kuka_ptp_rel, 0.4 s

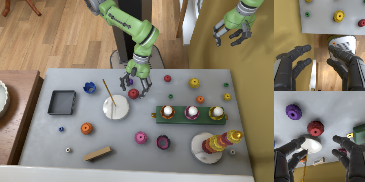R joints -26 -13 43 74 118 113 117, 508 -103 78, 34 -30 -89, 66 75 0, 62, tips 18 -39 147, 18 39 147, -18 39 147, -18 -39 147. L joints 14 -26 92 47 64 -155 126, 446 294 202, -6 2 -100, -26 -97 0, 38, tips 18 27 147, 18 -27 147, -18 -27 147, -18 26 147. Torso joints 732. Base. Camera 836 -132 753, -43 5 -90, 23 97 -5

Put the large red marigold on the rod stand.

R: PTP_REL {A1 0.71, A2 0.89, A3 -0.33, A4 -0.89, A5 -2.72, A6 2.71, A7 3.87}
R: GRIP(62.7)
L: PTP_REL {A1 0.00, A2 -0.08, A3 0.05, A4 0.04, A5 0.01, A6 -0.01, A7 0.01}
L: GRIP(37.7)
